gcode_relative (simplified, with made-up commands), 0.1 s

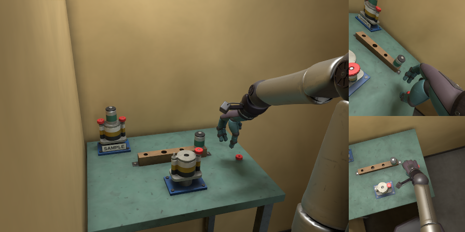R 506 -131 107, -1 1 -100, 100 -6 -1, 32, tips 15 23 124, 24 70 125, 6 70 126, -10 40 66, -22 40 59. Base. Camera -135 406 585, 80 -42 -43, -45 -89 2

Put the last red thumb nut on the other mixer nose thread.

G91 G1 X2.5 Y-13.3 Z-10.1 A0.0 B0.1 C1.7 S31.5
